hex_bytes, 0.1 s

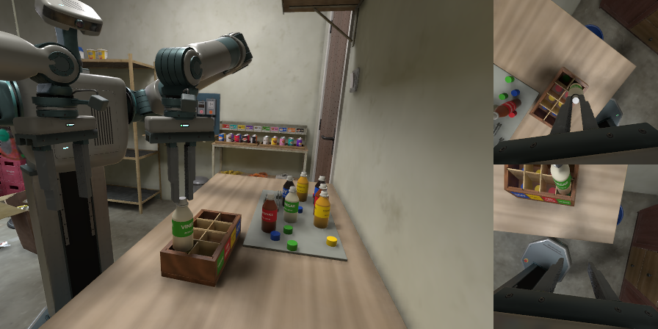R -360 201 471, 0 100 0, -22 0 -98, 60. L -132 194 492, 0 100 0, -84 0 -54, 19. Base. Camera 1180, 1 24 97, 100 -4 0

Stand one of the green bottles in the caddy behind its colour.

80080080080080080088680280086B800800800FFF800800800
